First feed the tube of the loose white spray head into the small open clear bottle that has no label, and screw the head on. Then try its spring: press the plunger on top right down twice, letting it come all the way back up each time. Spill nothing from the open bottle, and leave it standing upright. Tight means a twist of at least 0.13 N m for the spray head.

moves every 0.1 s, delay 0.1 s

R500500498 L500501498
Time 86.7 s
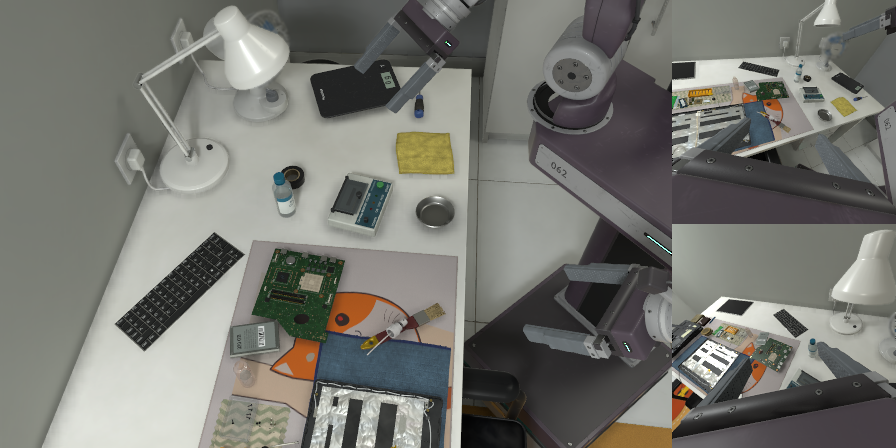C555 R496688453430562464456502590110e581603448 L554700352438563546562503579110e621609350

R500503498 L500503498
R499508498e496508503 L500508498e502505506
R499516498e497516502 L499516498e503513506
R499522498e497522502 L499523498e502519506
R500527498e494523505 L500528498e500521503
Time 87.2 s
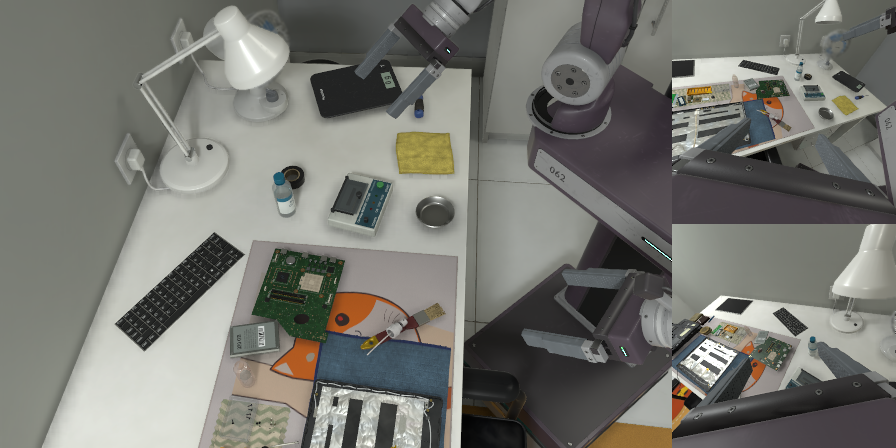C555 R496693453430562464456502590110e581606449 L554705352438563546562503579110e620612350

R500527498e493523505 L500528498e500521503
R499525497e495522504 L500525498e501520504
R499523497e496522503 L500522499e502519506
R500521498e497522502 L500522499e503519506
R500521499e497522502 L500522498e502519506
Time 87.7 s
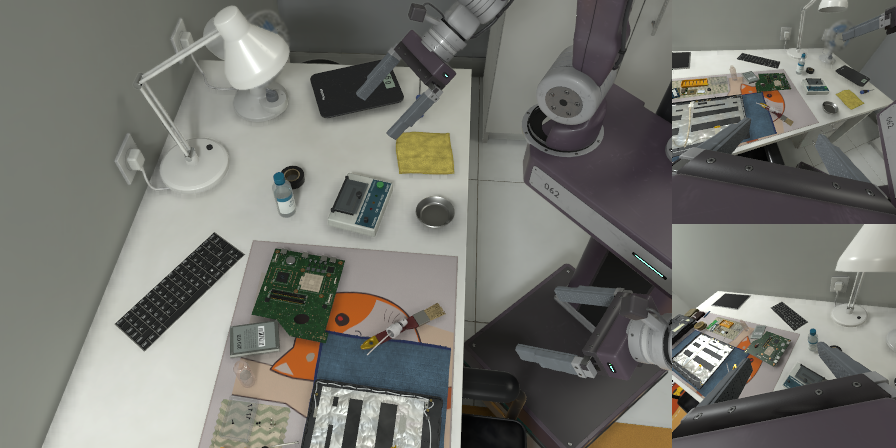C555 R496706453430562464456502590110e580617449 L554718352438563547562503579110e620624349

R499521498e497522502 L500522498e502519506
R499522498e497522502 L499522498e502519506
R499521498e498522502 L499521498e503519506
R500518498e501522500 L500518498e504518509
R500511498e502517499 L500511498e505512509
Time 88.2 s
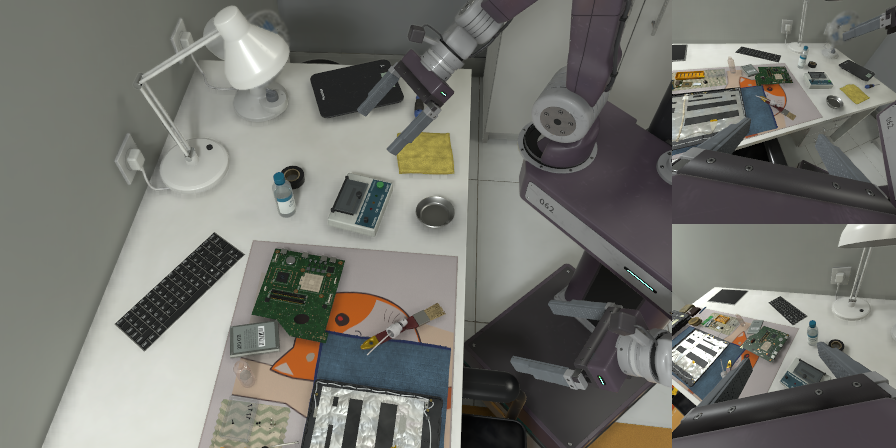C555 R496716453430562464456502590110e580629449 L554729352438563546562503579110e620635349

hold
hold
hold
hold
hold
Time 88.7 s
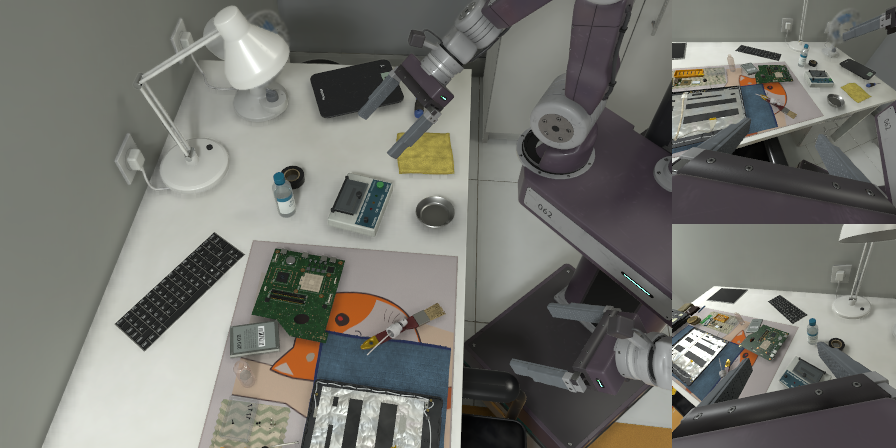C555 R496718453430562464456502590110e582633448 L554730352438563546562503579110e621639350

R495505490499497499500 L494506503496504500495
R489510480497495498491 L486512507491510499481
R480517467495492497500 L476519512483518498500
R474522457494490497485 L470523515477524497486
R471526451494489498500 L466525517473527497500
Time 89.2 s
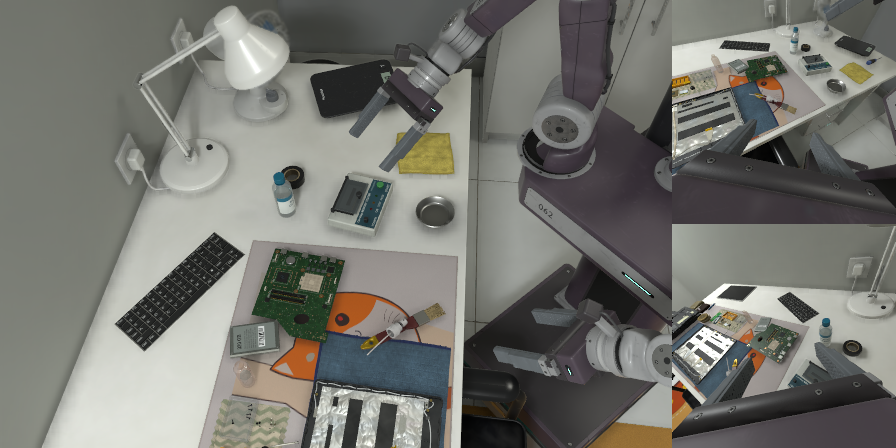C555 R490723444436562455449508585095e574633452 L548736357447572545575514564078e616640351

R471526450494490499493 L465526516472528497486
R471525450496491500500 L466525515471528498500
R470525450497492501493 L466525515471528498486
R469525450497493502500 L465524515472528498500
R469525451498495503493 L463524515472529498496
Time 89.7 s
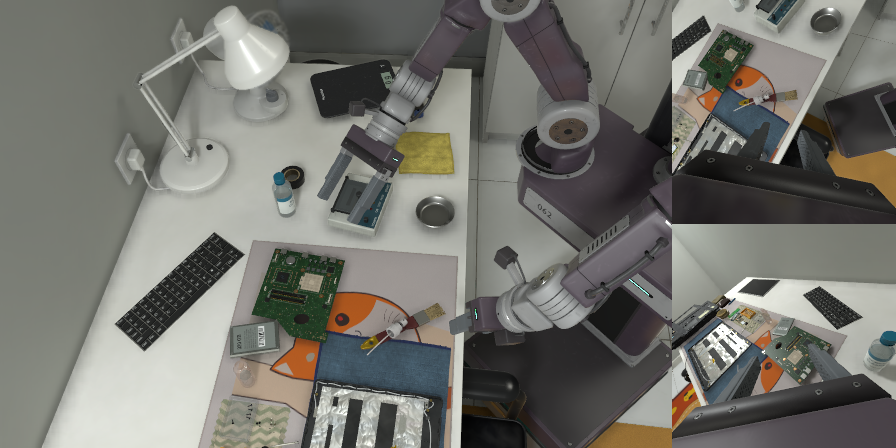C555 R474736419445559441435515575081e548641454 L531748366470592524595529508049e600645360

R469525452499496505500 L463524514472529498500
R469525452499496506496 L463523514472528498500
R468525452498497506500 L463522513472527498500
R467525452498499507500 L464521512473526498500
R467525452499500508500 L469518510477523499500
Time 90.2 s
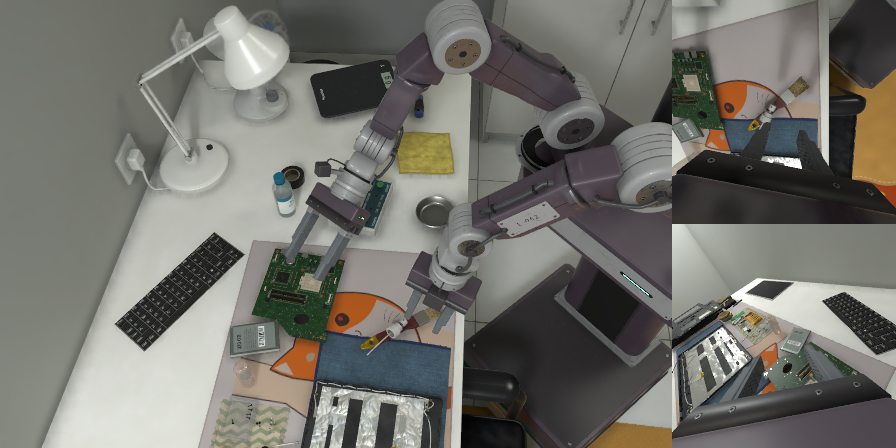C555 R457749396446553435429512569070e529656443 L512760375477597490584515449045e583659375

R468525453499500508500 L475514508482518499500
R469524453498500509500 L484509504489511500500
R469523456497501510500 L491506502494505500500
R473519462497502510500
R479514470498502508500
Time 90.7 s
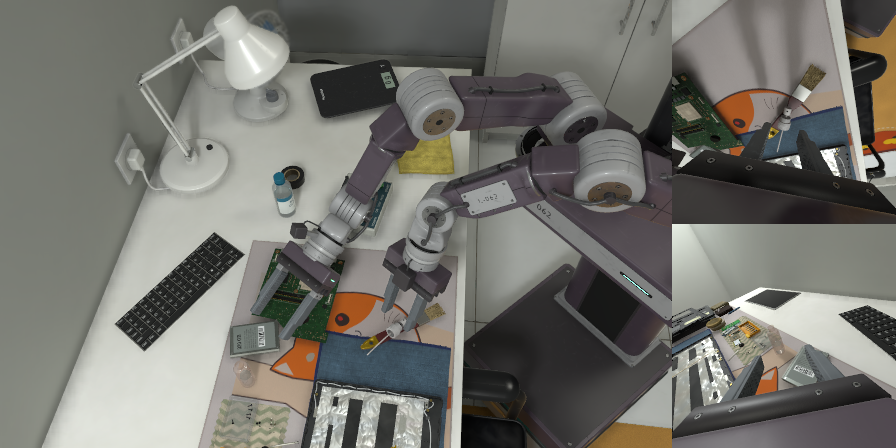C555 R440761373439543434428503569070e518678429 L502765379474593474570500429045e576671385

R487509481498501505500
R493504490499500503500
R497502496
L500501499500501500500
hold
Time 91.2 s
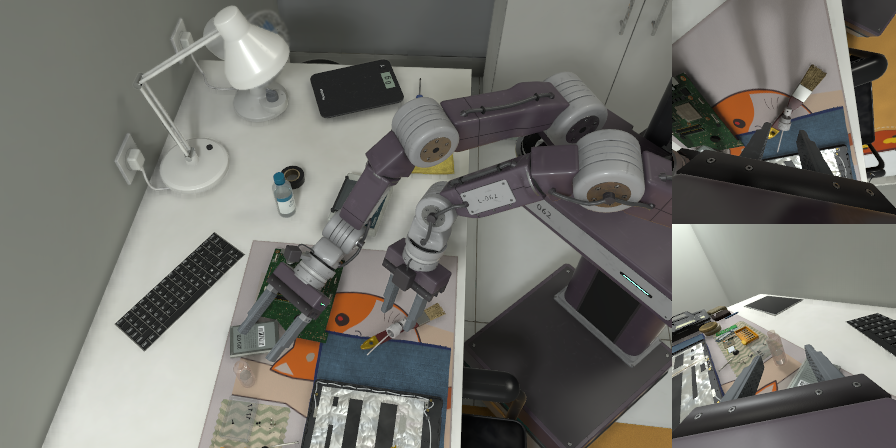C555 R435764367436538434428500570070e516689424 L502765379474593473570500429045e575672385

L500501498
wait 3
R499501498 L500502498
R499501497 L500502497
hold
hold
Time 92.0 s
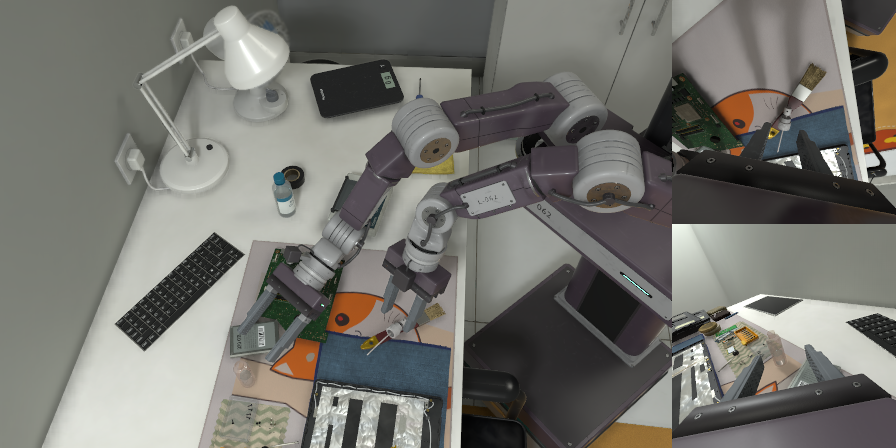C555 R435764366436538434428500570070e516689424 L502766379473593473570500428045e575672385

hold
L500504498500499500497
L499509497501499500492
R500502499 L498516496501498500500
L497519494500498501489
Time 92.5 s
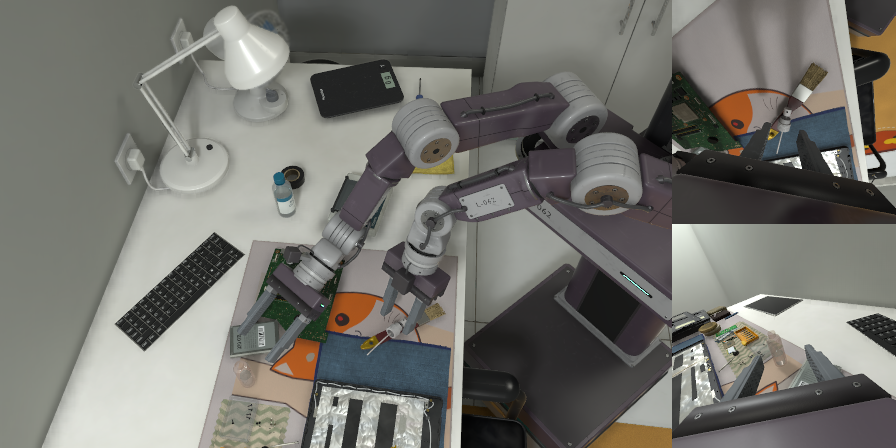C555 R435764366436538434428500570070e516689424 L502768378474593474571500429037e575673385

L496519494
L496516495
L498511496
L499506497
hold
